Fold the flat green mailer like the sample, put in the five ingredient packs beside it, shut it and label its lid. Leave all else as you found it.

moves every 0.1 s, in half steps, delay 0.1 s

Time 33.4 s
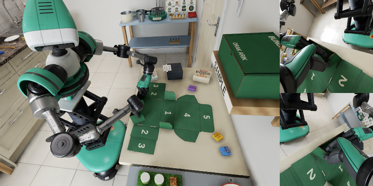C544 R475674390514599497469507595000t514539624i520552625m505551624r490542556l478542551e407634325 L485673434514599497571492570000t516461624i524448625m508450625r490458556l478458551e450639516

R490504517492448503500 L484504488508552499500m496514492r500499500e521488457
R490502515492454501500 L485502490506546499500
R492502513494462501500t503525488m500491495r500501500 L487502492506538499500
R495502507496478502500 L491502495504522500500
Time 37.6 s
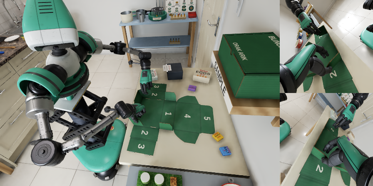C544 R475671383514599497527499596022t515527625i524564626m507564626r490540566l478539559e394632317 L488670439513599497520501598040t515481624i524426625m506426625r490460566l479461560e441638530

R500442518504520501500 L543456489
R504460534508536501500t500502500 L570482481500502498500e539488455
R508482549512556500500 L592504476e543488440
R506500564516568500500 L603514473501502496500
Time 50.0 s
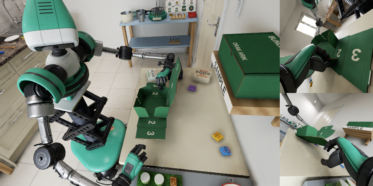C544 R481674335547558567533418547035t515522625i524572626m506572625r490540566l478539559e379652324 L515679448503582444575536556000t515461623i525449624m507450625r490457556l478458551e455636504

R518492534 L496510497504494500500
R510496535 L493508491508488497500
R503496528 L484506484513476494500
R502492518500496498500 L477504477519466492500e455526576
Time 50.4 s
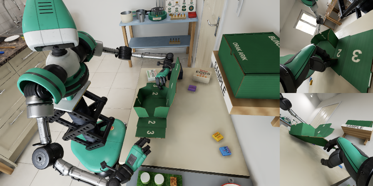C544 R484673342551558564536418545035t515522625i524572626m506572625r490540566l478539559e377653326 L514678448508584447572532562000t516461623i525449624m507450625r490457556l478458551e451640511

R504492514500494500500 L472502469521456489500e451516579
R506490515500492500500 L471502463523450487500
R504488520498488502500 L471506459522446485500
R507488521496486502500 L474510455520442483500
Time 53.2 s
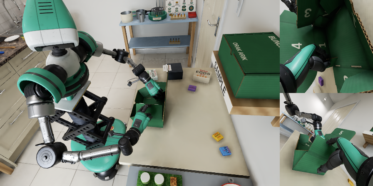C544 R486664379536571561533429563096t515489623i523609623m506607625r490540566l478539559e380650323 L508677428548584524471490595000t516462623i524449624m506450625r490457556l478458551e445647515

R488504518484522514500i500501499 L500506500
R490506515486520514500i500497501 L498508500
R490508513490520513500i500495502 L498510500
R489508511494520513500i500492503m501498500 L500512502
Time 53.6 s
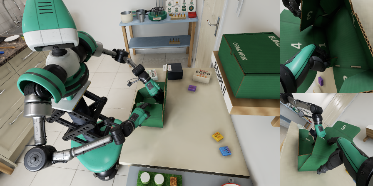C544 R484665381537580547548440564096t515488623i523611622m506607625r490540566l478539559e376644319 L508677428549584523471490595000t516462623i524449624m506451625r490457556l478458551e444647515

R489508509496520513500i500491503m501497500 L500512502
R489506509495518511500i500490503m500498500 L502512502t503468483i497511495
R491508507499516510500i500490503m499500500e496470486 L502512502
R493510507503512510500i500489503m500501500e497480490
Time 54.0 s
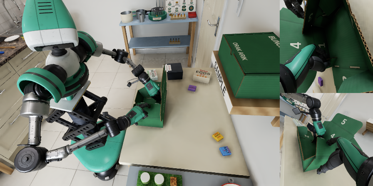C544 R481666383536585538563447557096t515488623i523604624m507605625r490540566l478539559e374636314 L507678427549584523471491595000t516462623i524449624m505451624r490457556l478458551e444648515

R493512507505510509500i500489503m500501500
R493512507505510511500
R495512507505512509500 Lm499512493
R493514509505514507500
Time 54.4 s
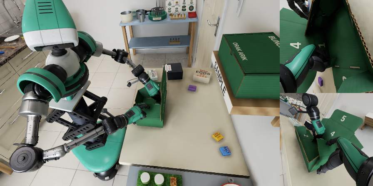C544 R480668385534585539571449549096t516488623i523599626m506606625r490540566l478539559e373634313 L507678427549584523471491595000t516462623i524449624m506451624r490457556l478458551e444648515

R491514511506516503500
R490516513508518503500
R490516517508518503500i502492501
R492516517508518501500i502492502
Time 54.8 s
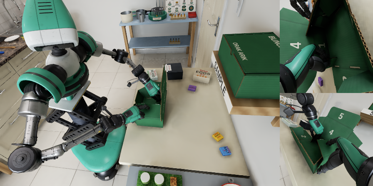C544 R478669386538584540577448538096t516488623i522601626m506606625r490540566l478539559e370635313 L507678427549584523471491595000t516462624i524449624m507451624r490457556l478458551e444648515

R495514511504512501500i503491502
Ri503491502
hold
hold
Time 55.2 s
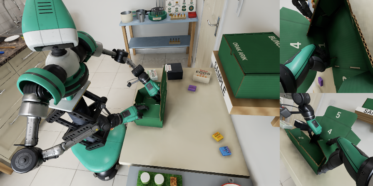C544 R477670388542582540579446528096t514488623i522601626m506606625r490540566l478539559e366642317 L507678427549584523471490595000t516462624i524449624m507451624r490457556l478458551e444648515

Ri503490502
hold
hold
hold
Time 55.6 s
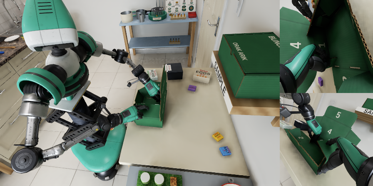C544 R477670388542582540579446528096t515487623i523600626m506606625r490540566l478539559e366642317 L507678427549584523471490595000t516462624i524449624m507451624r490457556l478458551e444648515

Rt501502500
Rt502502501
hold
R497510508499502504500
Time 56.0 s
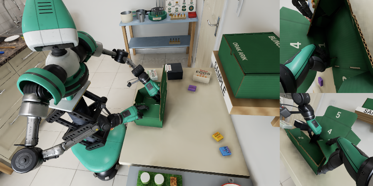C544 R477670388542582540579446528096t515488623i524600626m506606625r490540566l478539559e366642317 L507678427549584523471490595000t516462624i524449624m507451624r490457556l478458551e444648515

R492510517499510504500
R491510523498516502500i501491502
R489512524498520502500
R492512517498518502500
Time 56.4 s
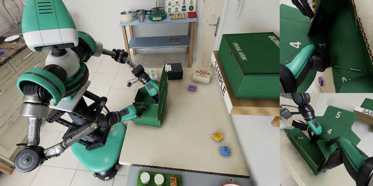C544 R475670391545581536581445521096t514487623i525597626m506606625r490540566l478539559e361653325 L507678427549584523471490595000t516462624i524449624m507451624r490457556l478458551e444648515

R499512508499510504500t503503501i500494501
Ri499494501
R502512504t506503501
Rt507504501
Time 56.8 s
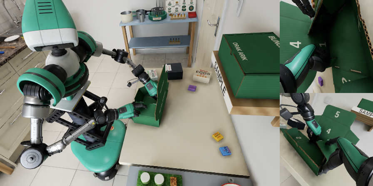C544 R474670392547581533582446516096t511487622i525597627m506606625r490540566l478539559e360656328 L508678427549584523471490595000t516462624i524449624m507451624r490457556l478458551e444648515

Rt508504501i499494501
Rt509504501i499494501
Ri498494501
Rt509503501
Rt510504501 Lt503467482i497510496
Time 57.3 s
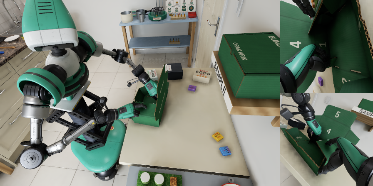C544 R474671392547582533582446517096t513489623i524598626m506606625r490540566l478539559e360656327 L508678428549584523471490595000t516462623i524449624m507451624r490457556l478458551e444648515

Rt510503501
Rt510503501
Rt511503500i498493501
hold
Rt511503501i498494501
Rt510503501
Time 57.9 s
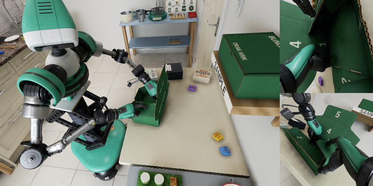C544 R474671392547582533582445517096t515488622i524597626m506606625r490540566l478539559e360655327 L508678428549584523471490595000t516462623i524449625m507451624r490457556l478458551e444648515

Rt509504501i497494501
Rt510504501
Rt509504501i497494501
Rt508504501
Rt507504501
Rt506504501
Rt505504500
hold
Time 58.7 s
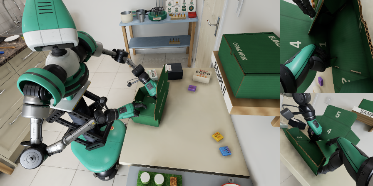C544 R474671393547582533582446517096t515488622i523598626m506606625r490540566l478539559e360655327 L508678428549584523471490595000t516462623i524449625m507451624r490457556l478458551e444648515

Rt504504500i499493501
Rt502504501
Rt504503501
Rt502503501
Rt505503501
hold
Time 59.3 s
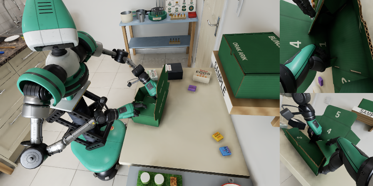C544 R474671393547582533582446517096t513490622i523597626m506606625r490540566l478539559e360656328 L508678428549584523471490595000t516462623i524449625m507451624r490457556l478458551e444648515

Rt506502501
Rt507502500
Rt505502500i500494501
hold
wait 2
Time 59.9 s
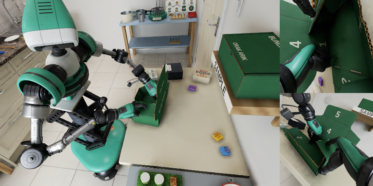C544 R474671393547582533582446517096t514490622i523597626m506606625r490540566l478539559e360656328 L508678428549584523471490595000t516462623i524449625m507451624r490457556l478458551e444648515

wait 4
Ri499494502
hold
hold
hold
Ri498495501
Ri498497500
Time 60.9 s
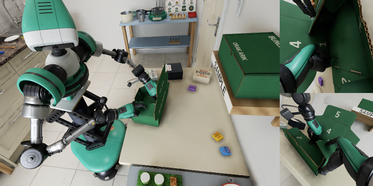C544 R474671393547581533582445517096t514490622i523597627m506606625r490540566l478539559e360656328 L508678428549584523471490595000t516462623i524449625m507451624r490457556l478458551e444648515

Ri499498500
Ri499498500
Ri499498500
hold
Ri499496501
Ri499495502
hold
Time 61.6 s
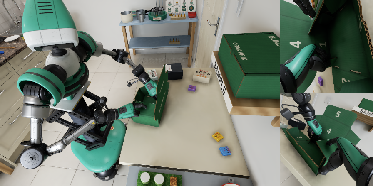C544 R474671393547582533582446517096t514490622i523598626m506606625r490540566l478539559e360656327 L508678428549584523471490595000t516462623i524449625m507451624r490457556l478458551e444648515

Ri499497500
Ri499499500
Ri500501499
Ri500503499
Ri500505498
Ri500506498
Ri500507498
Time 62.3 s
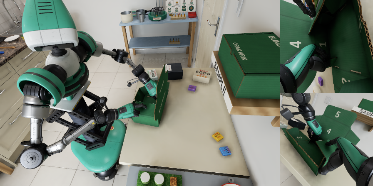C544 R474671393547582533582446517096t514490622i523597627m506606625r490540566l478539559e360656328 L508678428549584523471490595000t516462623i524449625m507451624r490457556l478458551e444648515

Ri500508497
Ri500507497
Ri500505498
Ri501505498
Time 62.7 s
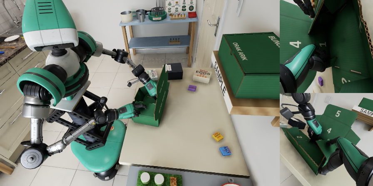C544 R474671392546582533583447517096t514491622i523603625m506606625r490540566l478539559e360656328 L508678428549584523471490595000t516462623i524449625m507451624r490457556l478458551e444648515

Ri501505498
Ri501505498 Lt504466482i497509496
hold
hold
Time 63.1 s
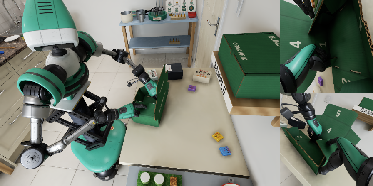C544 R474671392546582533583447517096t514491622i523606624m506606625r490540566l478539559e360656327 L508678428549584523471490595000t516462623i524449625m507451624r490457556l478458551e444648515

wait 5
Ri501503499
hold
hold
Ri500499501
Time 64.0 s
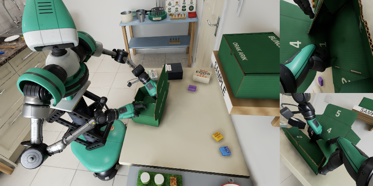C544 R474671392546582533583447517096t514491622i524608624m506606625r490540566l478539559e360656328 L508678428549584523471490595000t516462623i524449625m507451624r490457556l478458551e444648515

Ri499497501
Rm500499501
hold
hold
hold
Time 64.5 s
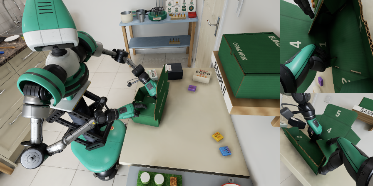C544 R474671392546582533583447517096t514491622i524606624m506606626r490540566l478539559e360656328 L508678428549584523471490595000t516462623i524449625m507451624r490457556l478458551e444648515

hold
hold
hold
hold
Rm500499500
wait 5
Rm500499500
hold
hold
hold
Ri500499501
hold
